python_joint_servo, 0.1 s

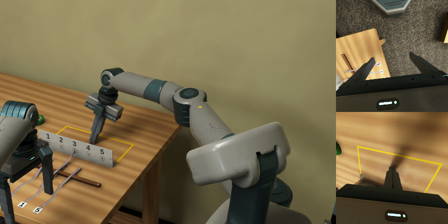R joints 96 47 -104 40 110 -72 -106, 785 -576 19, 26 13 -96, -96 -9 -27, 0. L joints 100 1 -86 72 98 -97 72, 630 -96 122, 0 0 -100, 0 100 0, 128. Torso joints 550. Camera -53 525 879, 39 -79 -47, -88 -46 5
right.servo_j([1.668, 0.820, -1.824, 0.699, 1.928, -1.263, -1.845])
right.gripper.move(0.000)
left.servo_j([1.743, 0.017, -1.504, 1.263, 1.713, -1.687, 1.261])
left.gripper.move(0.128)
torso.move(0.550)

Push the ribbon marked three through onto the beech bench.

right.servo_j([1.669, 0.824, -1.825, 0.708, 1.925, -1.258, -1.841])
